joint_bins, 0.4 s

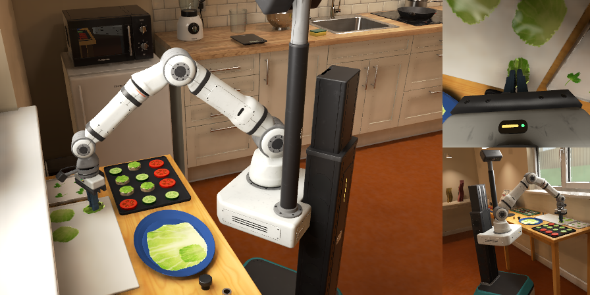R joints -45 44 88 0 49 -31, 486 424 23, -1 -1 -100, 97 -23 0, 4. Torso joints 392. Base. Camera -535 1289 870, 47 -76 -45, -85 -52 -1

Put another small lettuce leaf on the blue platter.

128 118 125 128 140 127 14 128 128 128 128
